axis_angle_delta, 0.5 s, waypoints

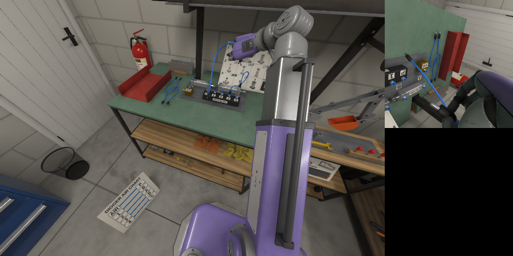R 655 206 1165, 87 5 -50, -21 94 -27, 0, tips 18 36 104, 19 59 105, 7 32 70, -8 28 63, -17 31 56. Base. Head 20 50. Camera 28 198 1394, 60 22 -77, 34 -94 0

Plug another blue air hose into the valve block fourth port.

position: 1.4 -1.7 -7.6; rotation: -0.58 0.13 -0.81 0.2; thumb: 0.0 0.7 -0.5; index: 0.2 -1.1 -0.7; middle: 0.0 0.0 0.0; ring: 0.0 0.0 -0.2; little: 0.1 0.0 0.1
base: 0.0 0.1 0.0
